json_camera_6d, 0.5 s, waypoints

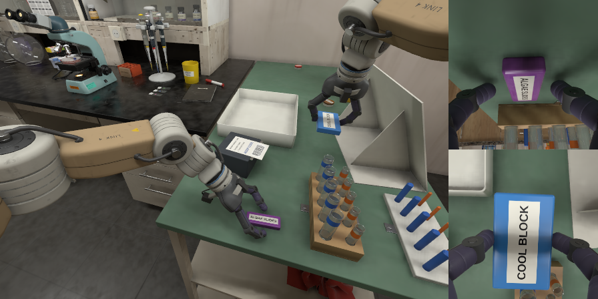R 291 -84 571, 10 54 84, 95 19 -24, 52, tips 0 -35 146, 0 34 146. L 93 169 504, 65 66 36, 20 -61 77, 54, tips 0 35 146, 0 -35 147. Base. Head -3 38. Camera 462, 0 -78 -62
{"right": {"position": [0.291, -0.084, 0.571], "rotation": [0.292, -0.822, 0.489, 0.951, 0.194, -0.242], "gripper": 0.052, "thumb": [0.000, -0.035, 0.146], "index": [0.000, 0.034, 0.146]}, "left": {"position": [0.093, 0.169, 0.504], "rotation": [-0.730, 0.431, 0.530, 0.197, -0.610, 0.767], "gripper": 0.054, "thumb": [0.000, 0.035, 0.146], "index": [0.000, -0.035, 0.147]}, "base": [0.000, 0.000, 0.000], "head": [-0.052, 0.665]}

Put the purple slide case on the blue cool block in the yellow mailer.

{"right": {"position": [0.291, -0.084, 0.571], "rotation": [0.292, -0.822, 0.489, 0.951, 0.194, -0.242], "gripper": 0.037, "thumb": [0.000, -0.018, 0.142], "index": [0.000, 0.010, 0.140]}, "left": {"position": [0.093, 0.169, 0.504], "rotation": [-0.730, 0.431, 0.530, 0.197, -0.610, 0.767], "gripper": 0.037, "thumb": [0.000, 0.027, 0.146], "index": [0.000, -0.026, 0.147]}, "base": [0.000, 0.000, 0.000], "head": [-0.049, 0.664]}
